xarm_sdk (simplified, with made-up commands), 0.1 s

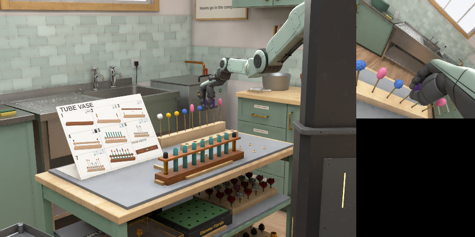R 812 339 170, 9 6 -99, 82 56 11, 4, tips 20 45 149, 31 65 150, 9 70 150, -13 49 77. Base. Camera -1382 484 592, 98 0 -22, 0 -100 -1
arm.set_servo_cartesian([812.2, 339.0, 170.2, 173.7, -0.1, 124.2])
arm.set_gripper_position(26)
arm.move_thumb(19.7, 45.0, 148.5)
arm.move_index(30.6, 65.4, 149.8)
arm.move_middle(8.5, 69.9, 149.9)
arm.move_ring(-13.3, 48.7, 76.5)
base.move(0.0, 0.0, 0.0)

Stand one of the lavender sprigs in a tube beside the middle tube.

arm.set_servo_cartesian([812.3, 339.1, 183.5, 173.7, -0.1, 124.2])
arm.set_gripper_position(0)
arm.move_thumb(19.6, 48.0, 147.6)
arm.move_index(30.2, 64.9, 149.4)
arm.move_middle(8.4, 67.0, 149.0)
arm.move_ring(-13.3, 48.7, 73.7)
